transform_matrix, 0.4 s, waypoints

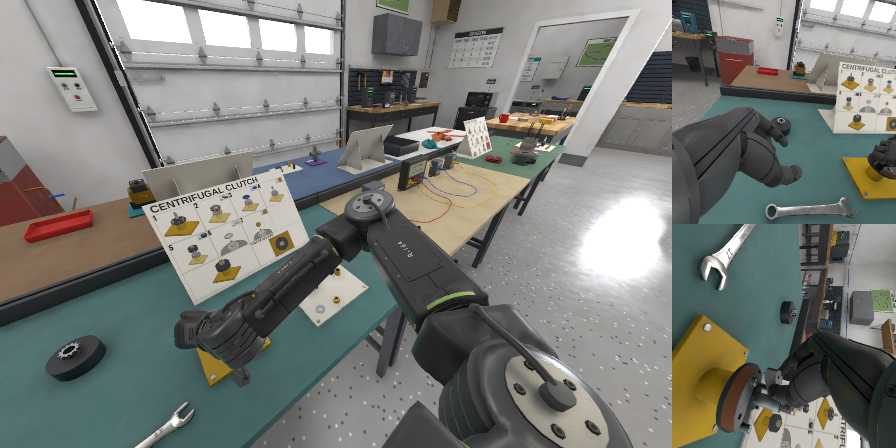R 509 -40 103, 65 -33 -68, 46 89 1, 7, tips 13 25 104, 13 52 106, 5 37 58, -8 34 52, -17 32 46. L 432 232 203, 20 -72 -67, -97 -26 -1, 18, tips 13 -18 105, 12 -61 106, 5 -37 62, -8 -33 55, -18 -33 50. Base. Camera 120 -58 545, 63 -56 -54, -66 -75 0
right matrix: -0.605 0.459 0.650 0.509 0.319 0.888 -0.330 -0.040 -0.730 0.007 -0.684 0.103; gripper: 0.007; thumb: 0.013 0.025 0.104; index: 0.013 0.052 0.106; middle: 0.005 0.037 0.058; ring: -0.008 0.034 0.052; little: -0.017 0.032 0.046
left matrix: 0.169 -0.966 0.197 0.432 -0.645 -0.259 -0.719 0.232 0.745 -0.006 -0.667 0.203; gripper: 0.018; thumb: 0.013 -0.018 0.105; index: 0.012 -0.061 0.106; middle: 0.005 -0.037 0.062; ring: -0.008 -0.033 0.055; little: -0.018 -0.033 0.050
base: 0.000 0.000 0.000

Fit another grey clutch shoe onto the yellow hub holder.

right matrix: -0.604 0.457 0.653 0.509 0.317 0.889 -0.329 -0.039 -0.731 0.008 -0.682 0.092; gripper: 0.000; thumb: 0.014 0.040 0.100; index: 0.016 0.036 0.099; ring: -0.009 0.034 0.052
left matrix: 0.169 -0.966 0.197 0.432 -0.646 -0.259 -0.718 0.233 0.745 -0.006 -0.667 0.203; index: 0.013 -0.061 0.106; little: -0.018 -0.033 0.049
